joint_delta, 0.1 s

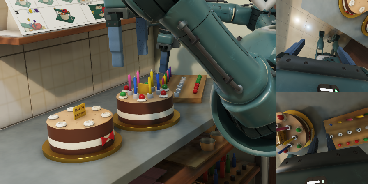R joints 129 73 -115 103 100 -91 21, 443 -391 131, 17 3 -98, 13 -99 0, 27. L joints 155 43 -112 110 141 -100 62, 307 173 287, 0 0 -100, 0 -100 0, 110. Torso joints 281. Base. Camera -16 891 427, 39 -88 -27, -92 -38 -6

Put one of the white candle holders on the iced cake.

R485565473520465513444500 L500500500499500499500500 B500500500
